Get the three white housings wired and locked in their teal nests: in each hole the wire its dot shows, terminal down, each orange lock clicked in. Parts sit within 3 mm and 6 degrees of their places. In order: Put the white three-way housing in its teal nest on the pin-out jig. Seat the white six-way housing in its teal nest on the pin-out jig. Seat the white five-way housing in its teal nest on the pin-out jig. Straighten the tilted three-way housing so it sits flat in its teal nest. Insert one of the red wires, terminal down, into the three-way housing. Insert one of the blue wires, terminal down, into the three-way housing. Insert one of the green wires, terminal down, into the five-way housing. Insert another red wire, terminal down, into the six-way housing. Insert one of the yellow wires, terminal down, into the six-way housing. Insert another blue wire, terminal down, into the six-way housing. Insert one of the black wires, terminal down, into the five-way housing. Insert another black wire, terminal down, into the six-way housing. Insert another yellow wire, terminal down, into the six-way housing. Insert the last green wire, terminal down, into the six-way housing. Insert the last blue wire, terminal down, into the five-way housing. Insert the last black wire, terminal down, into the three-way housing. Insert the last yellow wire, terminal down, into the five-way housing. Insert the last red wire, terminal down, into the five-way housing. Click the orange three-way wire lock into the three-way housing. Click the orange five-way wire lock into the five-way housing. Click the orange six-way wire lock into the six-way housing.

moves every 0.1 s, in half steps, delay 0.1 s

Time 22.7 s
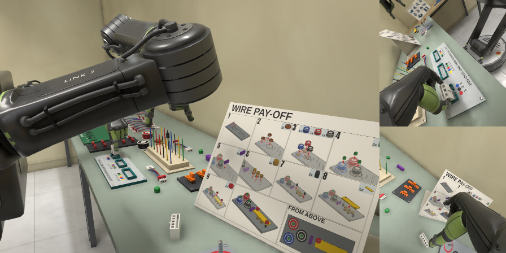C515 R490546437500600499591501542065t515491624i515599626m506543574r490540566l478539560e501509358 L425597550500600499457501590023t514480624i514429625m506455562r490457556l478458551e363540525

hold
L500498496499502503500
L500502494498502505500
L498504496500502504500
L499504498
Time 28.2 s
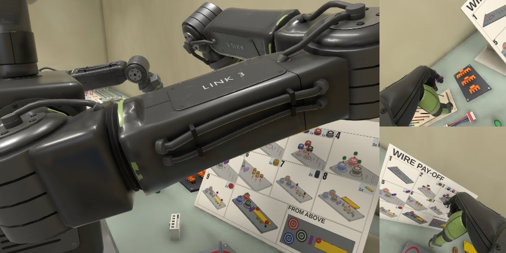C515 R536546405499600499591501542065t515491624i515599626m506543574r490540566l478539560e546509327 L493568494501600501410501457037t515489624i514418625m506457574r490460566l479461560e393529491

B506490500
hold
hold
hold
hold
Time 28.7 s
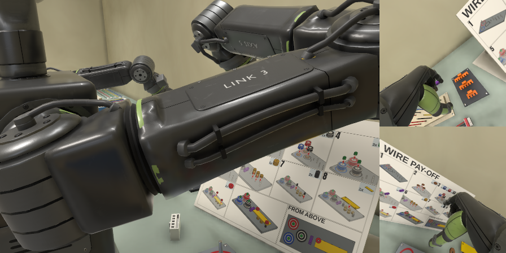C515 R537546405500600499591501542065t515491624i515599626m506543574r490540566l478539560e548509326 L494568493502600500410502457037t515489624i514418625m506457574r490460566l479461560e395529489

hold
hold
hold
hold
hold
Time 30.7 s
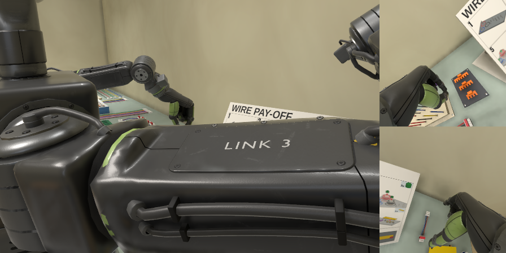C515 R593554359499600500599501515065t515491624i515599626m506543574r490540566l478539560e544522284 L495568493501600501410502457000t516459621i517449622m506457570r490460562l479461556e396530489

R559536450500514500500 Lt499509503r500500502l500501503
R559540450501514497500 Lr500500502l500500502
R559548450501514497500 Lm500500501r500500502l500500501
R567558442499516498500 Lm500500501
R577568434500518500500 Li500499500r500500501
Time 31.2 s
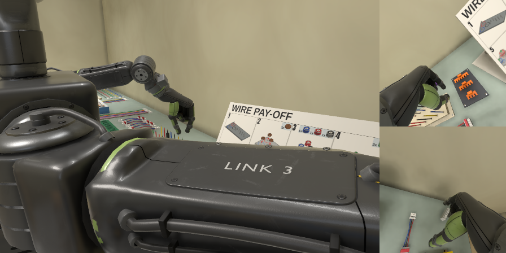C515 R610567345500600499600500501065t515491624i515599626m506543574r490540566l478539560e543528281 L495568493501600501410502457005t515468624i515439625m506456574r490460566l478461559e396530489

R581572433502518499500
R581572433501518497500
R578570436501516497500
R569568442499512498500
R554556457499506498500
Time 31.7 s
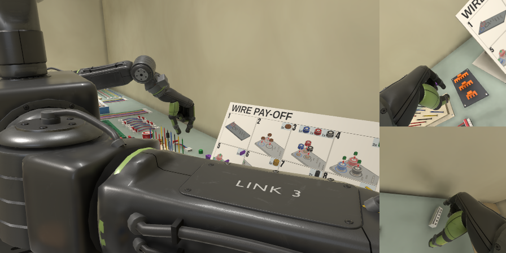C515 R632587327499600500599501486065t515491624i515599626m506543574r490540566l478539560e545536285 L495568493501600501410502457006t515468624i516439625m506456574r490460566l478461560e396530489

R534542473
R514532488
R503528497
R500516500
hold
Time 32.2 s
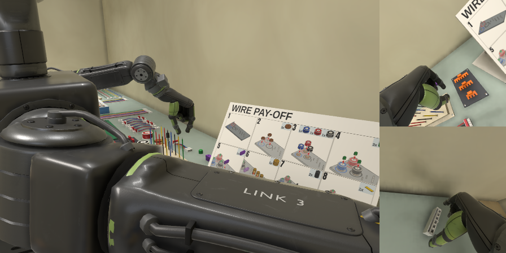C515 R637597323500600500599500485065t515491624i515599626m506543574r490540566l478539560e546540288 L495568493501600501410502457006t515468624i516439625m506456574r490460566l478461560e396530489

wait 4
R498496501
L498498501
hold
hold
hold
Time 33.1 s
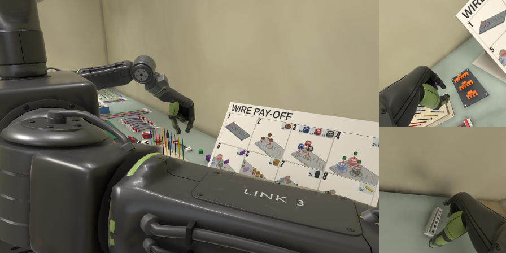C515 R637596323500600500599500485065t515491624i515599626m506543574r490540566l478539560e546540288 L495568493501600501410502457006t515468624i516439625m506456574r490460566l478461560e396530489

R496504502t500507501i500498500
R496514502i500498500
R496522502t500506500i500499499
R497526499t500504500
R497524499t500503499
R497518499t500504500i500508498
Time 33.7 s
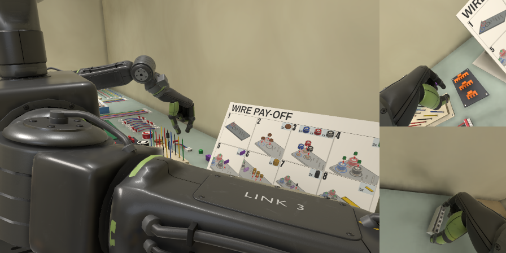C515 R636602323500600500599500485053t515500625i516593627m506543574r490540566l478539560e546542289 L495568493501600501410502457006t515468624i516439625m506456574r490460566l478461560e396530489

R499508498t499500500
Rt500507501i500498500m500500499r500500499l500500499
Rt501517500i500486502m500500497r500500497l501500497
R498498501t501523499i500480502
R498498501501500502500t501524499i500483501m500500497r500500497l501501497
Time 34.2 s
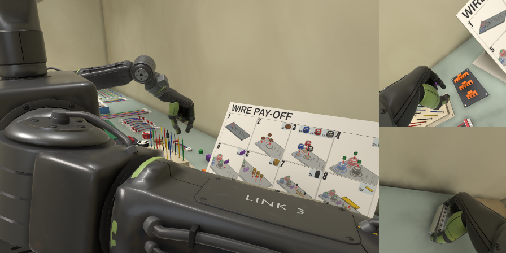C515 R636604323500600500599500485051t515502625i515593627m506543572r490540564l479539558e546542289 L495568493501600501410502457006t515468624i516439625m506456574r490460566l478461560e396530489

Ri500485501m500500497r500500497
Rt501523499m500500497r500500497l500500498
R497494499t501524499i501486501m500500497r500500497l500500498
R497468499
R497438499m500500497r500501497l500501498
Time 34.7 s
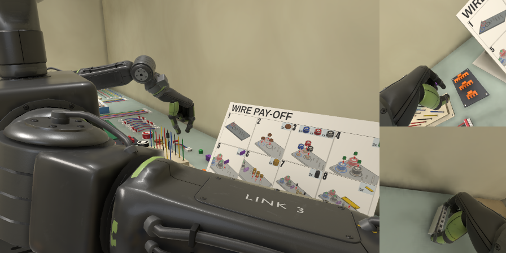C515 R636603323499600500599501485051t515502624i515592627m506543568r490540560l479540554e546541289 L495568493501600501410502457006t515468624i516439625m506456574r490460566l478461560e396530489

R497424499
R494424500m500500497l500501498
R491428504r499501499
R488436507
R485442510m500501499r500501499l500501499
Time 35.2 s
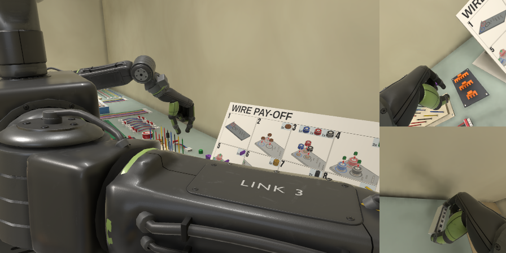C515 R635583324500600500599500485051t515502624i516592627m506543564r490541557l478541552e546534286 L495568493501600501410502457006t515468624i516439625m506456574r490460566l478461560e396530489

R480448515
R475454519e498476494 Le499500498
R472460520500502500500m500501499r499502499
R469468524
R464474528500504500500
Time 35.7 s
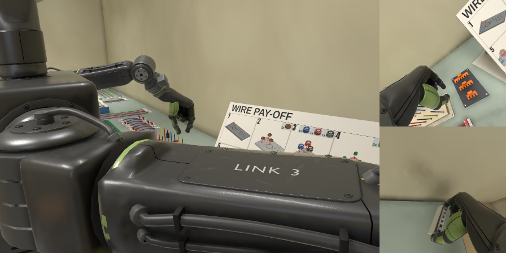C515 R629571329500600500599500484052t515502624i516592627m506545563r490543556l478542551e545529285 L495568493501600501410502457006t515468624i516439625m506456574r490460566l478461560e396529489

R461480531500506500500
R456486535500510500500
R443492547500516500500
R429496559501524502500
R416498569501530502500
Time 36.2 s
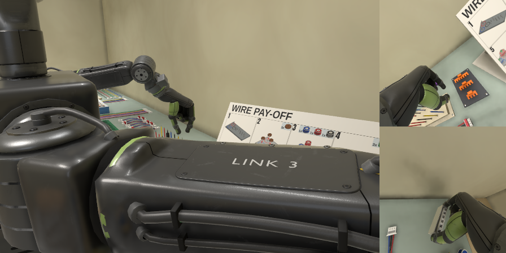C515 R616568341500600500596500473052t515502624i516592627m506545563r490543556l478542551e546527287 L495568493501600501410502457006t515468624i516439625m506456574r490460566l478461560e396529489

R404498578500534500500
R399498582500536500500
R398500585499536503500e519472583
R400500584500536504500e512450588
R399498582501536502500e504436600
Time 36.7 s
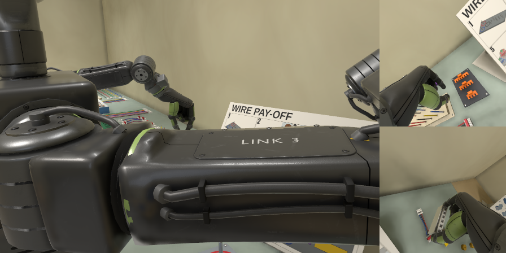C515 R590568363501600500583500444052t515502624i516592627m506545563r490543556l478542551e550521305 L495568493501600501410501457006t515468624i516439625m506456574r490460566l478461560e396530489

R399500580501536502500e494432602
R399498580499536503500e482432611 L498498496
R401498581499536503500e470434616
R399498582501536502500e456436619
R399498582501534502500e442442618
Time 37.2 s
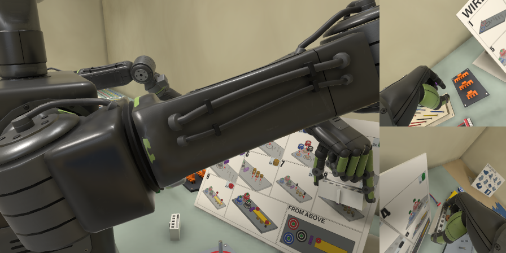C515 R563568386501600499559499419052t515502624i516592627m506545563r490543556l478542551e544503336 L495568493501600501410501457006t515468624i516439625m506456574r490460566l478461560e396530489

R402498579501530502500e443468610
R412498570501520502500e462506587
R426500558501510502500e483538563
R446500542e492544544
R467498524e494530528
